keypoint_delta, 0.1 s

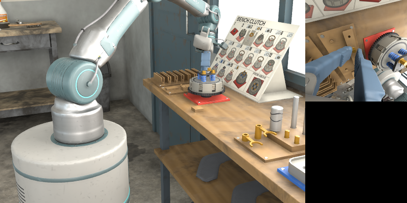R 199 394 1495, -9 94 -33, -20 -34 -92, 13. Base. Camera 437, -1 31 95, 100 3 0

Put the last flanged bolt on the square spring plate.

R499509494501500499499500500 B500500500
